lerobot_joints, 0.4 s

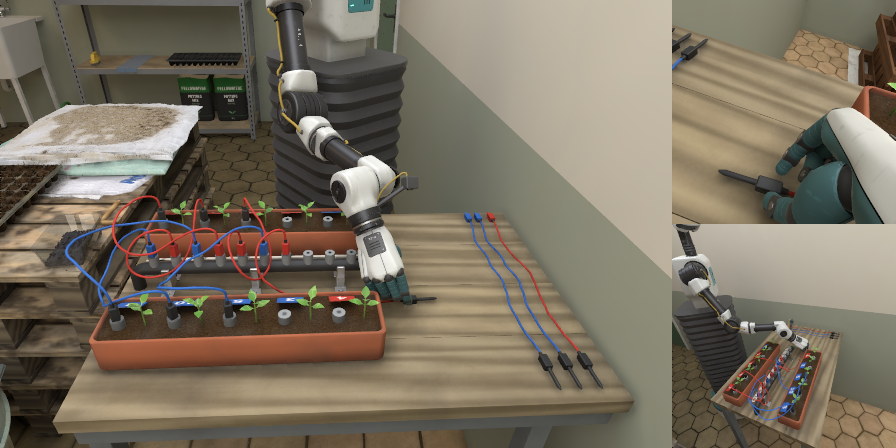R joints 21 13 64 9 -42 42, 592 -339 24, 26 34 -90, 80 -61 1, 8, tips 15 30 124, 15 64 126, 6 43 74, -10 41 66, -21 39 60. Torso joints 439. Base. Camera 1002 -859 586, -65 54 -53, 64 77 1
{"j1.pos": 21.4, "j2.pos": 12.7, "j3.pos": 64.3, "j4.pos": 9.2, "j5.pos": -42.1, "j6.pos": 41.6, "grip.pos": 9, "thumb_x.pos": 15.3, "thumb_y.pos": 30.3, "thumb_z.pos": 124.3, "index_x.pos": 15.4, "index_y.pos": 64.1, "index_z.pos": 125.5, "middle_x.pos": 6.3, "middle_y.pos": 43.2, "middle_z.pos": 74.0, "ring_x.pos": -9.7, "ring_y.pos": 40.6, "ring_z.pos": 65.6, "little_x.pos": -21.1, "little_y.pos": 39.0, "little_z.pos": 59.6, "t1.pos": 439.1, "forward.pos": 0.0, "left.pos": 0.0, "turn_left.pos": 0.0}

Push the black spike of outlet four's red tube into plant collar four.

{"j1.pos": 19.1, "j2.pos": 14.9, "j3.pos": 65.8, "j4.pos": 18.3, "j5.pos": -37.5, "j6.pos": 41.1, "grip.pos": 9, "thumb_x.pos": 15.5, "thumb_y.pos": 30.1, "thumb_z.pos": 124.0, "index_x.pos": 15.0, "index_y.pos": 63.4, "index_z.pos": 125.6, "middle_x.pos": 6.3, "middle_y.pos": 43.4, "middle_z.pos": 73.6, "ring_x.pos": -9.8, "ring_y.pos": 40.5, "ring_z.pos": 65.3, "little_x.pos": -20.8, "little_y.pos": 39.0, "little_z.pos": 59.7, "t1.pos": 439.2, "forward.pos": 0.1, "left.pos": 0.1, "turn_left.pos": 0.0}
